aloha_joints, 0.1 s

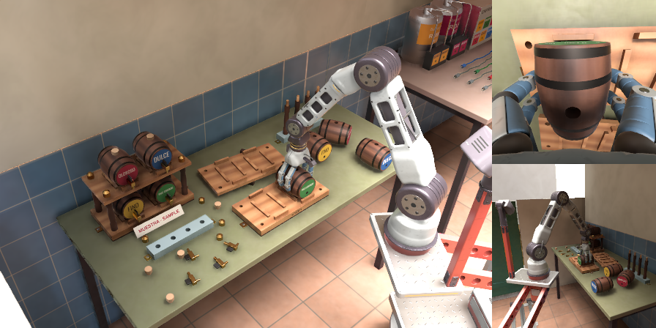R joints 41 25 121 -1 34 -77, 640 -301 88, -1 0 -100, 81 59 -1, 95, tips 18 -56 148, 18 55 147, -18 55 147, -18 -56 147. Torso joints 366. Base. Camera 925 1134 1329, -5 -78 -63, -100 6 0
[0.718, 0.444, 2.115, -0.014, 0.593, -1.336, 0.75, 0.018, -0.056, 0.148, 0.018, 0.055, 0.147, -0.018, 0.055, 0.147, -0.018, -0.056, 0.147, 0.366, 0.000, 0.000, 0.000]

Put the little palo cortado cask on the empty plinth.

[0.717, 0.449, 2.115, -0.014, 0.589, -1.335, 0.64, 0.018, -0.055, 0.148, 0.018, 0.055, 0.148, -0.018, 0.055, 0.148, -0.018, -0.056, 0.148, 0.366, 0.000, 0.000, 0.000]
